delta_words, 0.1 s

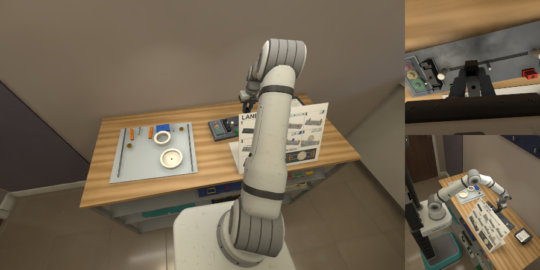R 249 648 694, 0 100 -1, 99 0 12, 21. Base. Head -9 52. Camera 763, 0 78 62, 100 0 0

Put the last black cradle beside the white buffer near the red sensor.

R right 59 away 17 ccw 4 close 11 B500500500 E499500
